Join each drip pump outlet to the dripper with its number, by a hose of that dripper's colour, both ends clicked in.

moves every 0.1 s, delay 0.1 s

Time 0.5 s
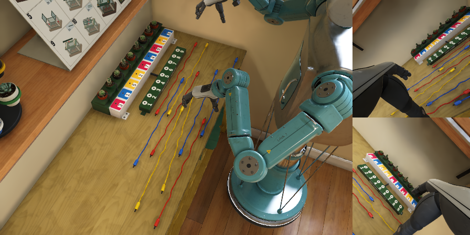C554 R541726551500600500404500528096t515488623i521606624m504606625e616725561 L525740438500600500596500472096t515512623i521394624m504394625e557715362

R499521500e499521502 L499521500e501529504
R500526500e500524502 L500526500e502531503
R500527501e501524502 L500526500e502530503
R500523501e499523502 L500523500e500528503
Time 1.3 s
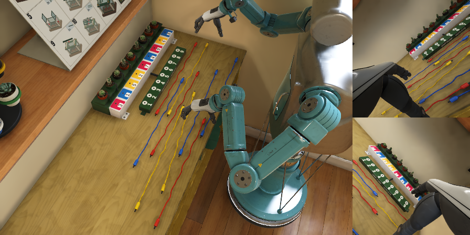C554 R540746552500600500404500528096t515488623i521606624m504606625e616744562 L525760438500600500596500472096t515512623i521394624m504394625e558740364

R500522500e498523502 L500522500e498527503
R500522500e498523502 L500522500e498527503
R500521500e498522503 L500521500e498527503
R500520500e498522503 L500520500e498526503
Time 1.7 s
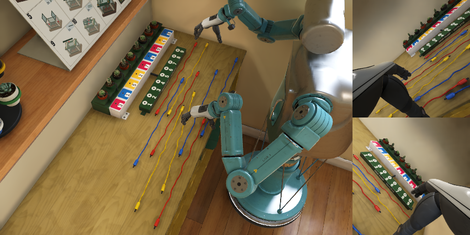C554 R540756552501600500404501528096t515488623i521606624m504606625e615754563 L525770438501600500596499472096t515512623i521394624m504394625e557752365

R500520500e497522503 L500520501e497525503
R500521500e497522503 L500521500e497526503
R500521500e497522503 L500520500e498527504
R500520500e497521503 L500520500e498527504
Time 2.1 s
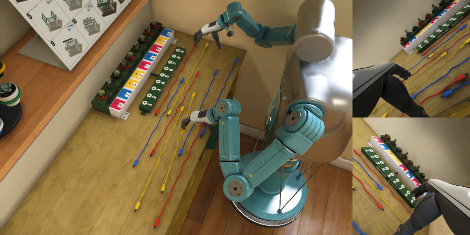C554 R540765552501600500404501528096t515488623i521606624m504606625e614764565 L525779438501600500596499472096t515512623i521394624m504394625e556763367

R500519500e497521503 L500520500e498527504
R500518500e496521504 L500519500e498527505
R500514500500500501500e494519505 L500514500500500501500e495526507
R500508500e495513504 L501508500e496521507
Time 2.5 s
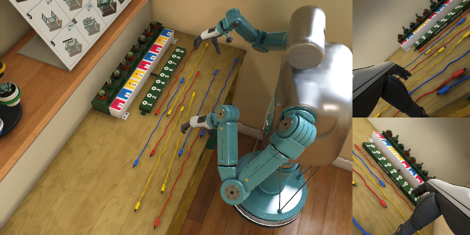C554 R540773552501600500404501528096t515488623i521606624m504606625e612773566 L525787438501600500596499472096t515512623i521394624m504394625e555775368

Re498505503 Le500511506
R501500500
hold
hold
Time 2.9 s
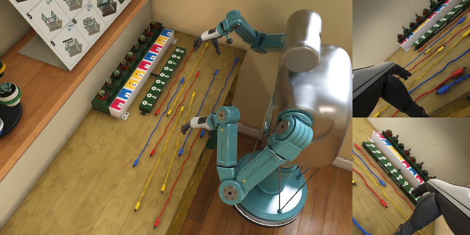C554 R541774552500600500404500528096t515488623i521606624m504606625e611776567 L525788438500600500596500472096t515512623i521394624m504394625e554780371

hold
hold
Li499500500m500505500
Li497500500m500529496
Li496500500m501554477
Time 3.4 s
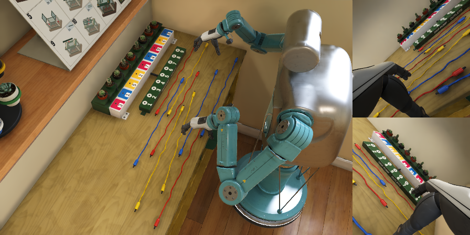C554 R541774552500600500404500528096t515488623i521606624m504606625e611776567 L525788438500600500596500472096t515512623i521394624m504397625e555780371

Li495500500m502553460
Lm501533455
hold
hold
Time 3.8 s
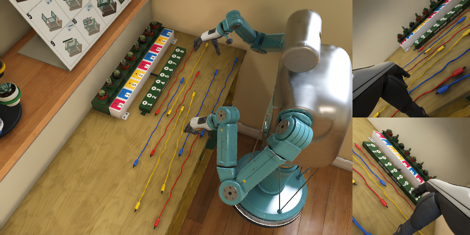C554 R541774552500600500404500528096t515488623i521606624m504606625e611776567 L525788438500600500596500472072t515512623i516395624m506455582e555780371

Lm500500496
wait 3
Ri499500500m500495500
Ri497500500m500471496
Ri495500500m501446477
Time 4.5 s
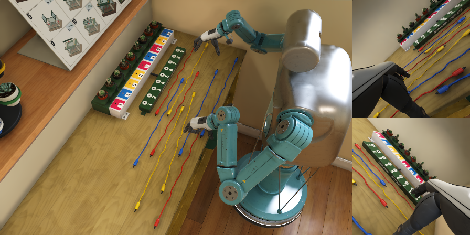C554 R541774552500600500404500528096t515488623i521606624m504605625e611776567 L525788438500600500596500472072t515512623i515395624m506456575e555780371

Ri495500500m502447460
Rm502467455
hold
hold
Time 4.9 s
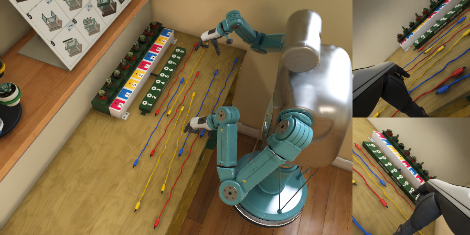C554 R541774552500600500404500528073t515488623i516605624m506546588e611776567 L525788438500600500596500472072t515512623i515395624m506456575e555780371

Rm500500496
Rm500500498
hold
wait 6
R489499500507500498500t500504501i500490501e488489505 L485496499496500501500t500496501i500510502
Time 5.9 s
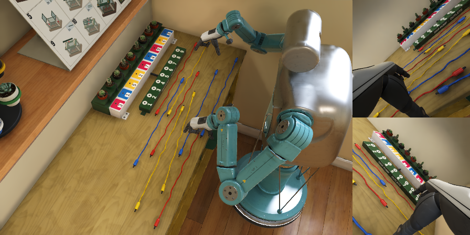C554 R541774552500600500404500528072t515488623i515605624m506544574e611776567 L525788438500600500596500472072t515512623i515395624m506456575e555780371

R478499500514500496500t500510501i500485501e477479507 L470492498491500502500t500490501i500515501e474477504
R473499501516500495500t500511501i500484496e472479502 L459490498488499503500t500489501i500516497e466465502
R473499501516500495500t500512500i500486489 L456488497487499504500t500488500i500512491e470467507
R474499500517501496500t500510495i501487483 L456487498487499504500t500490496i500512484e477475513
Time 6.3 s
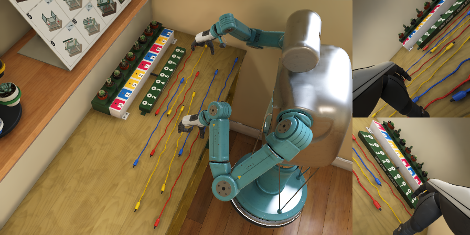C554 R533774553505599516404501528056t515496624i515590624m506544574e603770569 L514785437497599489596500473056t515504624i515410625m506456575e546772372

R474499500517501496500t500512488i501490487 L455487498487499503500t500488488i501511486
R474499500517500496500t500512483i501490493 L455487498487499503500t500488483i501510491
R474499500517500496500t501510486i501490498 L455487498487500504500t500491486i501510497
R474499501516500496500t501511492i501495500 L455487498487500504500t501489492i501505500
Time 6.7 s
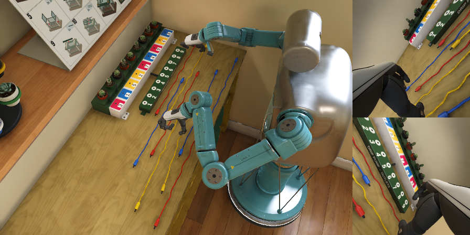C554 R522773554513591540404501529033t516512614i516575608m506544574e591764564 L494779436493595469597499475033t516488614i516424608m506456575e536762379

R474499501516500495500t501511497i501495500 L455488498487500504500t501489497i501505500
R474499500517500495500t501509499i500499500 L459489499488500504500t501489499i500505500
R476499500516500496500t500502499i501495498m500500499 L465491499490500504500t500501499i500503499m500500499
R485499500510500498500t500496500i500498500m499500500 L480494499494500503500t500497498i501509496m501500497
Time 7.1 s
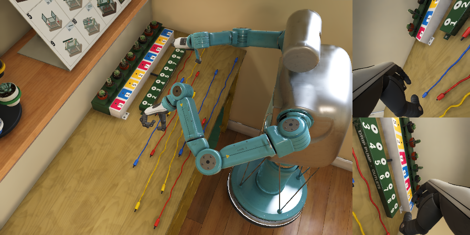C554 R511772555520577561405501530017t517524606i517568608m506544574e580758558 L475774434489587451597499475017t517476606i517432608m506456575e531753388

Rt500501500m500500501 L494498500t500502500i500501500m501500500
Rm500500501 L500500500t501498501i500500501m500500501
Lt501497501
Ri500498500 Lt501494498i501506498m500500499
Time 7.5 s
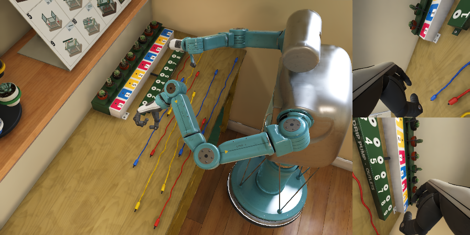C554 R507772556522570568405500530015t517525606i518566608m506543574e577756555 L470772434487584447597500475015t517475606i518435607m507456574e529751390

Rt501508497i502491496m500500497 Lt500498500i500499500m500500501
Rt500501500i500498500m500500499 Li500499500 B498503497
Rt500501501i499502501m500500501 Lt500501501m500500501 B491513490
Rt500498502i499505502m500500502 B483527481
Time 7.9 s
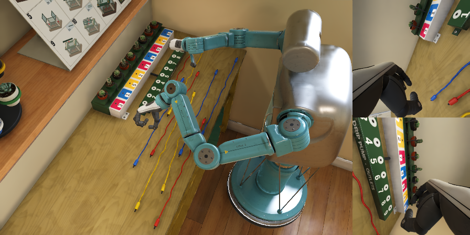C554 R508772556522571567405500530007t518530605i519561606m506543573e578757555 L470772434486584447597500475011t518472606i518436607m506456574e529751390

Rm500500501 B476538474
B473543470
B474542470
B478535475
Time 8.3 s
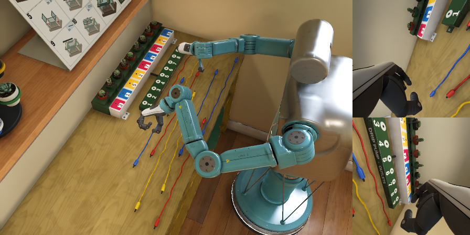C554 R521772548527571566407500537011t517528607i518566608m506543574e591757542 L474772429482584448595500468011t518472606i518435607m506456575e530751381

B485523483
B494510492
hold
hold
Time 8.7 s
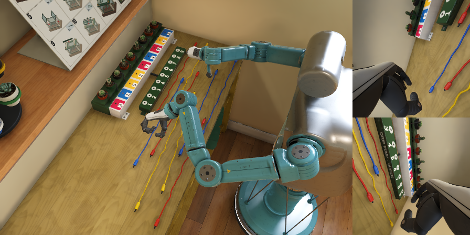C554 R530771541530571564409500542011t517528607i518566608m506543574e600757531 L477772426479584449593500462011t518472606i518435607m506456575e530751375

hold
hold
hold
hold
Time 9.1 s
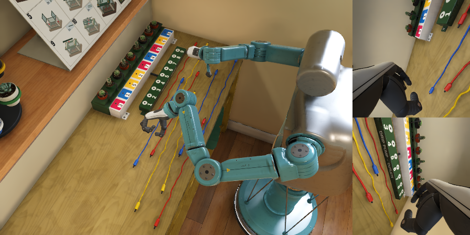C554 R530772542530571564409500542011t517528607i518566608m506543574e599757532 L476772426479584449593500463011t518472606i518435607m506456575e530751375

R500517499 L500517500500501500500
R500534498500499500500 L500534500500502500500
R500544498 L500545499500503500500
R500545498500499500500 L500545500500503500500
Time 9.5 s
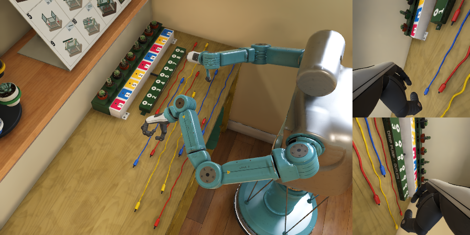C554 R530781541530571564409500542011t517528607i518566608m506543574e601760531 L476782426479584450592500461011t518472606i518435607m506456575e531755374

R501541498 L501541500500503500500
R501533499500499501500 L501533500500503500500
R500519499 L500519499
R500506500500499500500 L500506500
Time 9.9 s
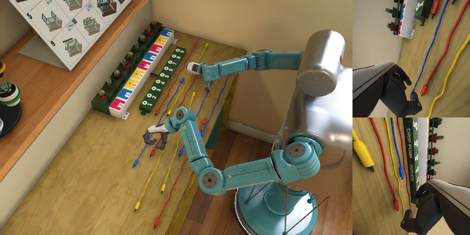C554 R530797541529571565409500541011t517528607i518566608m506543574e604768529 L477798426477584450590500457011t518472606i518435607m506456575e535763372

R500500500 L500500500
hold
R500500500500501500500 L500500500501499500500
R501502501501507501500 L499502499501492500500
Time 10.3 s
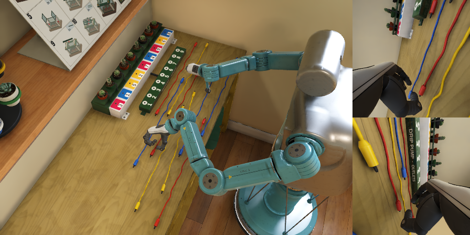C554 R530798541529571565409500540011t517528607i518566608m506543574e605768529 L477798426477584451590500457011t518472606i518435607m506456575e535763371

R501504502502513503500 L499505499500485500500
R501506502503516504500 L499506499500481500500e499498523
R502506502503516504500 L499506499500481500500
R502506501503516503500 L499506499500481500500
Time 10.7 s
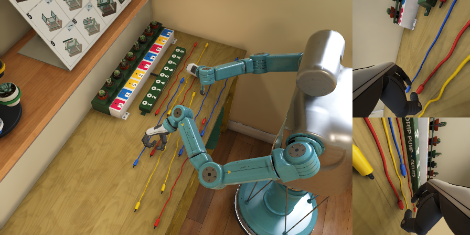C554 R531800541538570561418495557011t517528607i518566608m506543574e602769525 L476800426488584447598500478011t518472606i518435607m506456575e535763377

R501506501503516503500 L499507499500481500500
R501506501503517503500 L498506499500481500500
R501507501502516503500 L499506499499481500500
R500510501502511503500 L500506499499482500500
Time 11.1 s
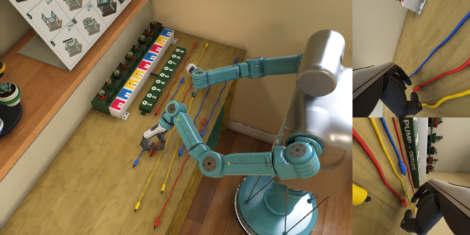C554 R532802542549570553435489575011t517528607i518566608m506543574e596768517 L477803425504584446600500507011t518472606i518435607m506456575e536762388

R500512500501506502500 L500507499500483500500
R504508498499497499500e505503505 L500510499500488500500
R508503495497490497500e514507518 L500512500500494501500
R511501494495487496500 L500508501
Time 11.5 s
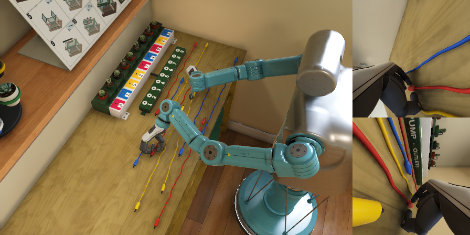C554 R533806541550570551438488577011t517528607i518566608m506543574e594768514 L477807424516584448596499528011t518472606i518435607m506456575e538760398

R511501494495486495500
R511500495496487495500 Li500500501
R509501495496488495500
R503503498497492497500
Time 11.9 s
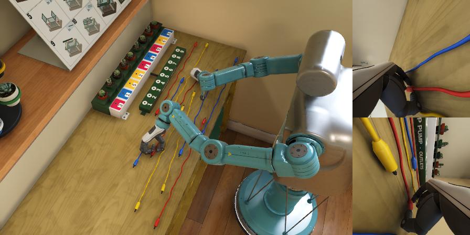C554 R538806538544570556423497564011t517528607i518566608m506543574e602772522 L477808425515584448596501529011t517472606i518435607m506456575e538760400

R498506501 Li500499501
Lt501500501
Li499499501
hold
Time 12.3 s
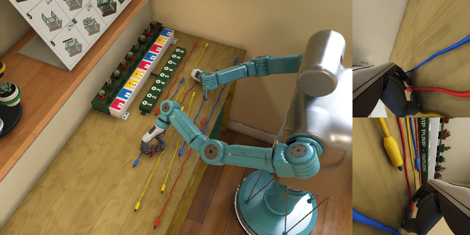C554 R538807538542571557420500560011t517528606i518565607m506543574e604773524 L477808425515584448596501529011t517472606i518435607m506456575e538760400

hold
hold
L499503499500508499500i499499501
Rt501499500i499501501 L499503499500516499500
R499502500 L500503499500519499500
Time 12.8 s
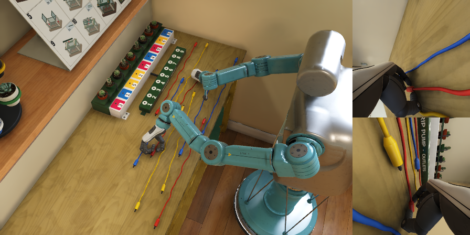C554 R538807538542571557420500560011t517528606i518565607m506543574e604773524 L477807425513584448597501525011t517472606i517435608m506456575e538761398

L500503499499519499500i499498501
Rt502500501 L500503499499519499500t501501501
L500503499500519500500e498504472
L501503499500519500500
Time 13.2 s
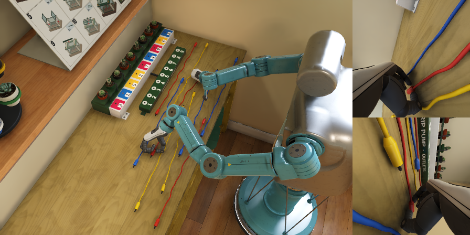C554 R538807538542571557420500560011t517528606i517565608m506543574e604773524 L476807425499584446600500498011t518471606i517434608m506456575e537765387

L501504498500519499500
L501504499499519499500i499500500
L501504499499518499500t500502501i500501500
L501504499500512499500
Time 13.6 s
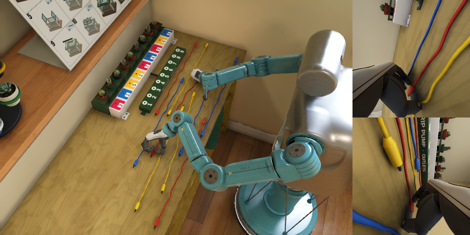C554 R538807538542571557420500560012t517528606i517566608m506543574e604772524 L476807425484584448596501471012t518471606i517433608m506456575e537766376

hold
Lt499502501
hold
Li500501500
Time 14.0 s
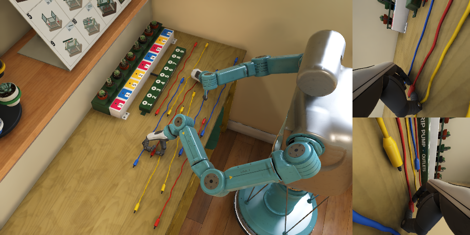C554 R538807538542571557420500560012t517528606i517566608m506543574e604772524 L475807425479584450592501462012t518472606i517433608m506456574e537766372

Rt501503500i500497500 Lt500498500i500504499
Rt501505500i501495500 Lt500495500i501506500
hold
Ri501494500 Li501505500
R500503500t500502500i500495500 Li501505500
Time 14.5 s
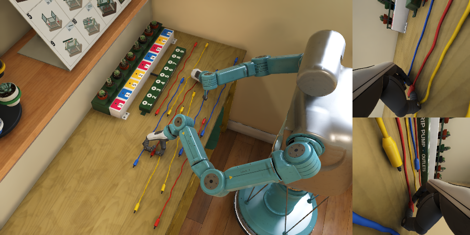C554 R537807538542571557420500560007t517532606i518563608m506543574e604772524 L475807425479584450592501462007t517469607i518437608m506456574e537766372

Ri500495500 Li500505500
Rt500502500i501495500 Lt500498500i500505501
Ri500499500 Lt501501500i499500500
Rt501505497i501493496m500500499 Lt501494497i501506497m500500498
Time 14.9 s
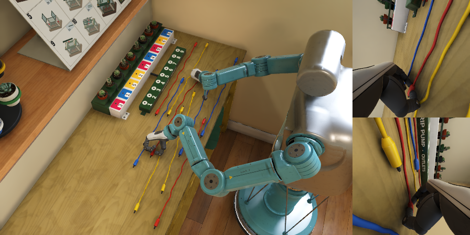C554 R537807539542571557420500560003t517533607i518559608m506543574e604772524 L475807425479584450592501462003t517467607i518442608m506456574e537766372

Rt502512492i503486491m500500497 Lt502486492i503512492m500500497
Rt502518489i504481488 Lt503482489i504517489m500500497
Rm500500497 Lm500500497
Rt502519489i504481488m500500497 Lt503483490i500518489m500500497
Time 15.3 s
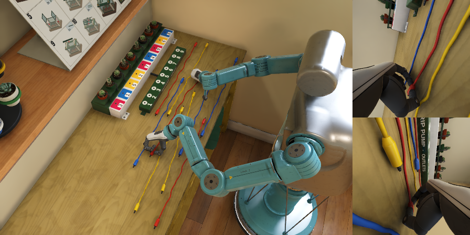C554 R537807539542571557420500560002t518534606i518559607m506543572e604772524 L475807424479584450592501462001t517465605i522442607m506456572e537766372

Rm500500497 Lt503483491m500500497
Rt503519488m500500497 Lm500500497
Lm500500497
R500502500m500500497 L500502499
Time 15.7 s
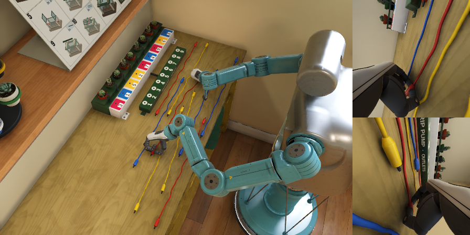C554 R537807539542571557420500560002t517534606i519558608m506543568e604772524 L475808425479584450592501461000t517464605i519443607m506456568e537766372

R499497498 L501496500m500500497
R499490497m500500497 L501489501
R498480497500501501500t502518489i503482489m500500497 L502479503502499501500t502485492i503517489m500500497
R498472497499502503500t501514492i502486492 L502473503505497501500t502489495i503513492
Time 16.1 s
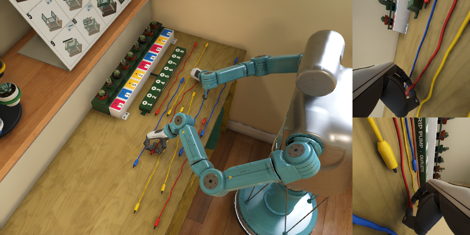C554 R537804538542571556420500560001t518534606i519558608m506544565e604772524 L476804425479584450592500462000t517464605i519443607m506456565e536766372

R497465496497504507500t501510494i502490494m500501498 L502473502510494502500t501493497i501510494m500499498
R495462496496506510500t501508495i500491494 L502475499514492503500t501494497i502509495
R489463493496507511500m500502499e488497488 L503476495515492503500m500499499e500497485
R483467490496507512500e484503475 L504476492515492503500e500497483
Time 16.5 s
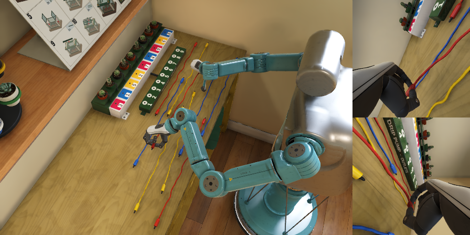C554 R535789536537578551424493565002t517534606i520558608m506544563e601768525 L477793426480591463595509471001t517465606i518443608m506455562e535764370

R479475486496507511500t502509495i502490494e481498473 L506478492515492503500
R474480483497507511500t502512494i503488493 L510480493516491503500
R471483480497507512500t501511494i502489493 L514481493516491503500
R471484478496507512500t501509495i499490494 L515482493515492503500
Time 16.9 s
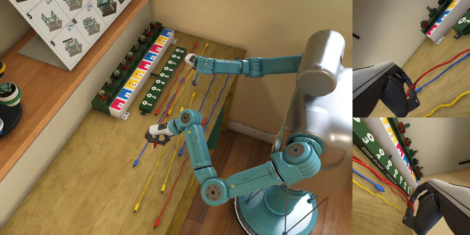C554 R524779529528586542434485574001t518535606i523557608m506546562e593766515 L480784423479596483597519487001t518465606i519443608m506455562e536764363

R471484478496507512500t502511495i498489493 L517484493515492503500t501492496i502510494m500500501
R470484478496507512500t503513493i502486491e482475481 L518485492515491503500t501493497i501509495
R470484478496506513500t502515491i502485490e482469486 L518486492515491503500
R471483479496506512500t503517490i500484488e484468485 L518486493515492503500t501492497i501510494
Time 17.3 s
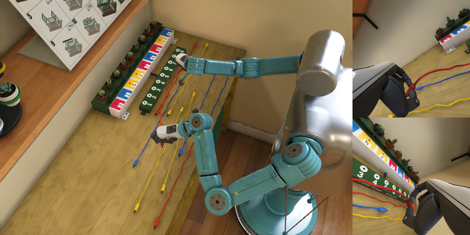C554 R511772519516592534445479581002t518535606i522557608m506546562e584757505 L488776421476597503597524504001t517465606i518443608m506455563e539767356

R473484479496506511500t503519489i502482487e485468482 L519486493515492503500t501493497i502509495
R475487481497506510500e489469482 L517487492514492502500t501492496i502510494
R485492489498503507500t503520489i504481488e494481488 L510492495509495501500t501490495i502511493
R495497497499501503500e499495497 L504497499m500500499
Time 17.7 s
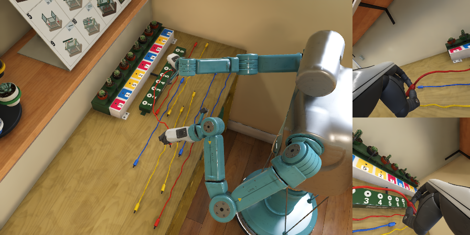C554 R499766511505595529457475587001t518535606i518557608m506546562e577743497 L495771418471593520595525520001t518465606i518443608m506455563e543770352

Rt503518490i504482489e500501501 Lt501493497i502509495
Rt502514492i503485491
Rt501510495i502489494m500500499
Rt501509495i502490494
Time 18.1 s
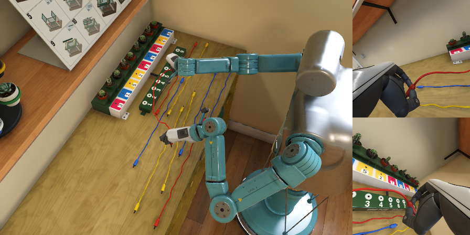C554 R499766511503596529457475587001t518535606i518557608m506546562e577742496 L495770418471593521595525521002t518466606i519443608m506455562e543770352

Rm500499500
hold
hold
hold
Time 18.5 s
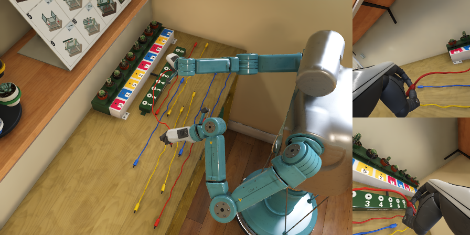C554 R499766511503596529457475587001t518535606i518557608m506545562e577742496 L495770418471593521595525521002t518466606i519443608m506455562e543770352

hold
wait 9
B501499499
B507496493
B517489482
